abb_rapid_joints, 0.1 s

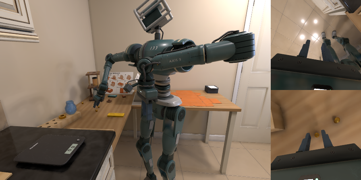R joints 69 82 -121 111 -153 56 126, 312 -494 60, 24 -41 -88, -87 -49 -1, 35. L joints 108 66 -114 123 92 -80 36, 370 272 272, -1 0 -100, -35 -94 0, 37. Torso joints 503. Base. Camera 727 672 536, -58 -77 -28, -79 61 -3
T_ROB_R: MoveAbsJ [68.5,81.7,-121.3,111.3,-153.1,56.0,126.2], vmax, fine, tool0;
T_ROB_R: g_MoveTo 34.8;
T_ROB_L: MoveAbsJ [107.5,65.7,-114.0,123.2,91.8,-79.9,35.6], vmax, fine, tool0;
T_ROB_L: g_MoveTo 36.9;
Set_torso [503.3];
Set_base [0.0,0.0,0.0];

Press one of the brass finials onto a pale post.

T_ROB_R: MoveAbsJ [67.9,81.6,-120.4,111.4,-152.9,56.4,126.0], vmax, fine, tool0;
T_ROB_L: MoveAbsJ [107.6,65.8,-114.0,123.3,91.9,-80.0,35.6], vmax, fine, tool0;
Set_torso [502.4];
Set_base [0.1,0.2,0.0];
